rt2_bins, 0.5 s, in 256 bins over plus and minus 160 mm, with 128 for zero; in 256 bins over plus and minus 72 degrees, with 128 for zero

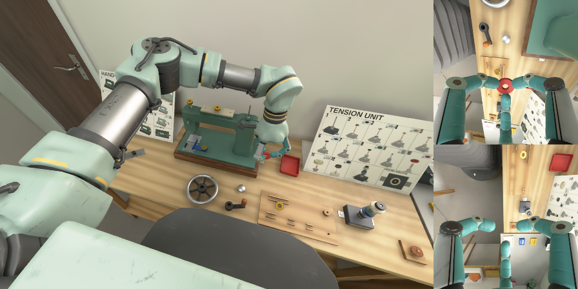R 304 -350 396, 0 0 -100, 86 -51 0, 40, tips 0 -28 133, 24 14 133, -24 14 133. L 462 -46 231, -11 -7 -99, 82 56 -14, 25, tips 0 20 133, 18 -10 132, -18 -10 132. Base. Head 16 51. Camera 99 18 695, 61 17 -77, 27 -96 0

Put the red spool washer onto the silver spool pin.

0 128 128 128 128 128 128 183 128 128 128 128 128 128 128 128 128 185 165 195 133 122 152 236 128 128 128 128 128 128 128 128 128 128 128 128 128 128
